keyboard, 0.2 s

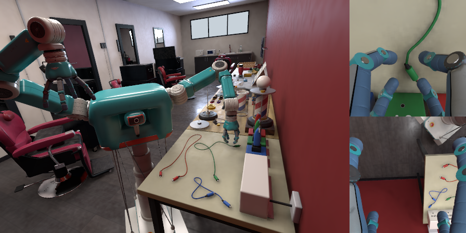R -367 135 568, 0 100 0, 95 0 31, 126, tips 0 -73 123, 72 0 123, 0 72 123, -72 0 123. L 276 526 886, 3 100 -1, -39 2 92, 40, tips 0 27 123, 26 0 123, 0 -27 123, -27 0 123. Base. Camera 574, -4 37 93, 100 9 0

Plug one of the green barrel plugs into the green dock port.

L> d2 f5 s3 q7
